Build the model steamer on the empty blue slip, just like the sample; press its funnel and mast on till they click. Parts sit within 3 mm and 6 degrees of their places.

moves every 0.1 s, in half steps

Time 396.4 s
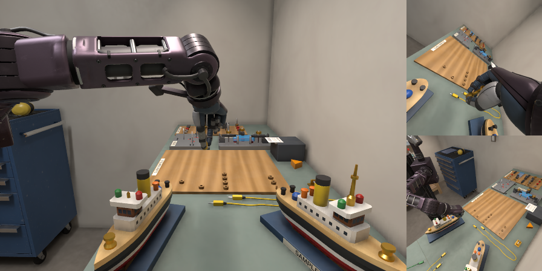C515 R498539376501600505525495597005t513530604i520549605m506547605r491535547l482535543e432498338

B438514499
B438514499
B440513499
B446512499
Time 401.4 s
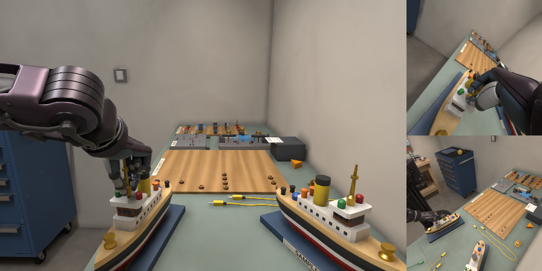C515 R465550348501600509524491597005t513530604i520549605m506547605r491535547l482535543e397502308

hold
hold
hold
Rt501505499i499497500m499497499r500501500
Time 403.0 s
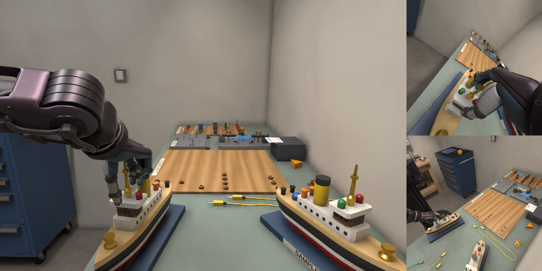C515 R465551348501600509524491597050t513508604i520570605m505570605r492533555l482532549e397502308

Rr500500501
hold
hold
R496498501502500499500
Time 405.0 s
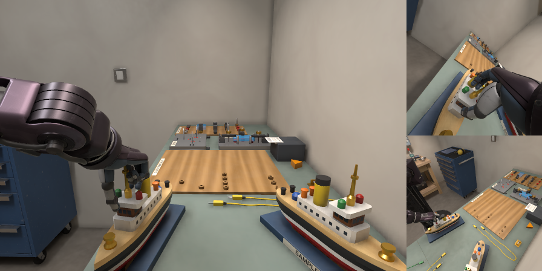C515 R464553348504599512525487596049t513508604i520570605m505570605r492533555l482532550e396502307

R503514505493498504500
R505506506491500504500t500512500i500488500m500488500
R504500507491500504500t500503500m500495500
R502494507491500504500t500499500i500499500m501500500
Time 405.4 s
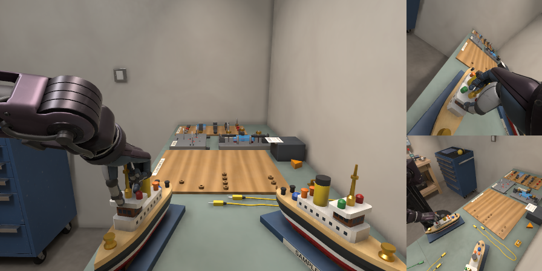C515 R465553348502600507524492597026t513518605i520557605m505557605r492533555l482532550e396502308

R502490507493500502500t501506499i499498499m500499499r500500499
R499490504496500501500t501509498i499496499m500496499l500501499
Rt500509498i499495499r500500498
R498496501t499501501i500500501m500499501r500500501l500500501
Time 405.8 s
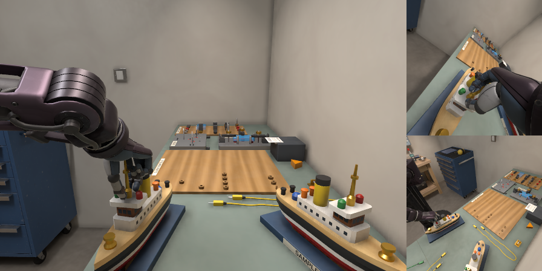C515 R465551348501600505525495597015t513526603i519553604m505554604r492534554l482533549e397502309

Rt500510498i500496499m500495499r500501500l500499500
Rt500496501i501502500m500501500r500500501l500500501
Rt500497500m500502500
Rt500494501i500503501m500503501
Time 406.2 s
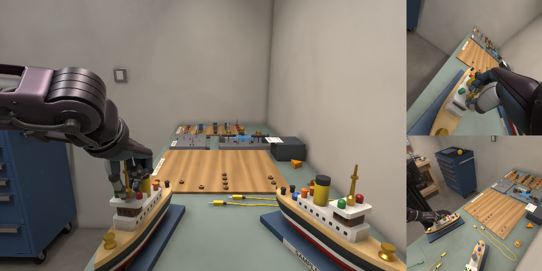C515 R465551348501600505525495597017t513525604i520554605m505555605r492534555l482533550e397502309

Ri500497501m500497501
hold
Ri500495500m500495500
Ri500494500m500494500
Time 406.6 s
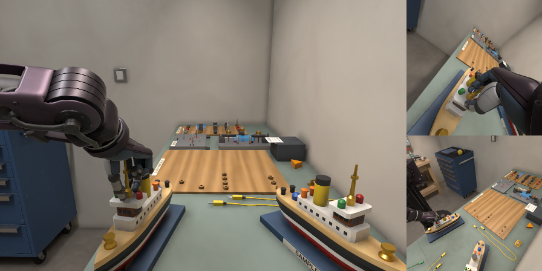C515 R465551348501600505525495597015t513523604i520550606m505550605r492534555l482533550e397502309

Ri500494500m500495500
Ri500494500m500495500
Rt500501500i500498499m500498499
R498500501t500504499i499497498m500498498r500500499l500500499
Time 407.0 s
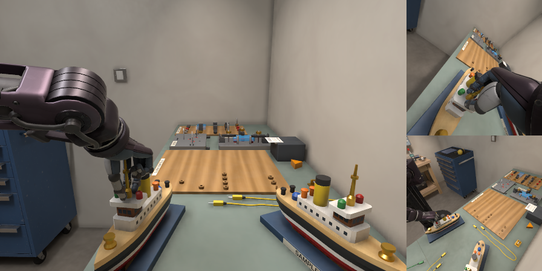C515 R465551349501600505524495597011t513523604i521547606m505546606r492534555l482533550e397502309

Rr500501498l500500498
Ri499498499m500499499r500500498
Rm500499500r500500498l500500498
Rr500500498
R498496499
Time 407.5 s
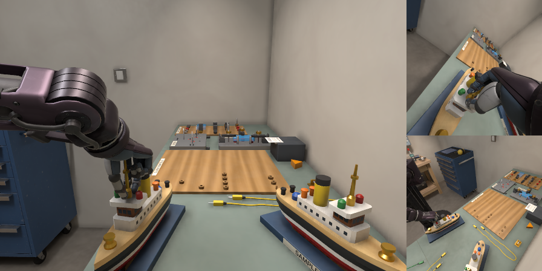C515 R465551349501600505524495597008t513526603i520547605m505547605r492534552l482533547e397502309

R498492501
R498490501
hold
hold
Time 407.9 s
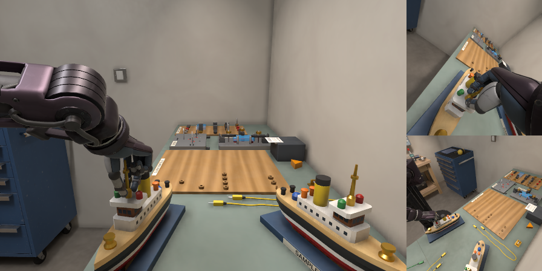C515 R465550349501600505524495597008t513526603i520547605m505547605r492534552l482533547e397502309

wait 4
Rt500499501i500499500m500500499
Rt500493501i501509501m500509500r500500501l501500501
Rt500486501i502517500m500519500r500500503
Rt500485500i500521499m500521500r500500504
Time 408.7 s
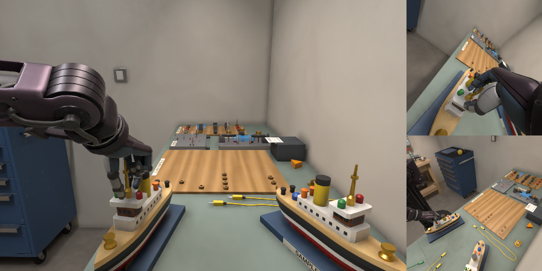C515 R465550349501600505525495597029t513517605i521558606m505559605r492534554l482533548e397502309

Rt500489500i499515499r500500502l500500501
Rr500500501l500500502
hold
hold
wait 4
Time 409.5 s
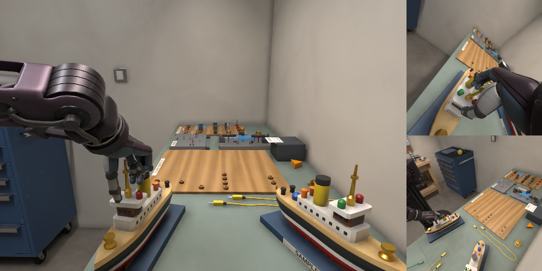C515 R465550349501600505525495597048t513509604i520569605m505569605r492534555l482533550e397502309

R504498501
R515498498
R523502498501498502500
R525506499
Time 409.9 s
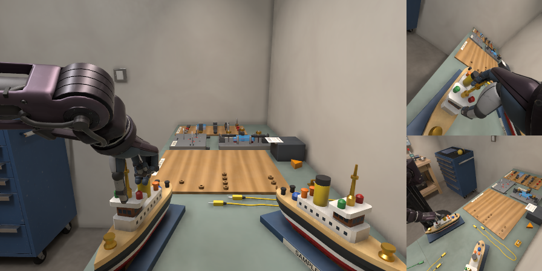C515 R468550348500600506524494597048t513509604i520569605m505570605r492534555l482533550e399504311

R519510499499500502500
R508514500
R500518500
R498518501500500500500
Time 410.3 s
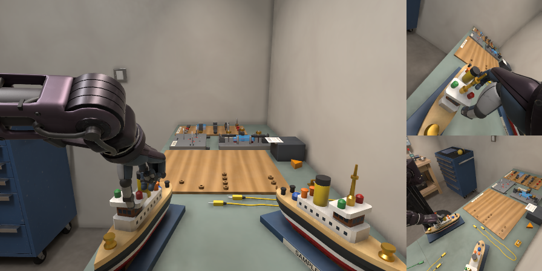C515 R470554348500600505524495597048t513509604i520569605m505570605r492534555l482533550e402507314

R498514501
hold
hold
hold
Rt500506500i500495500m500495500
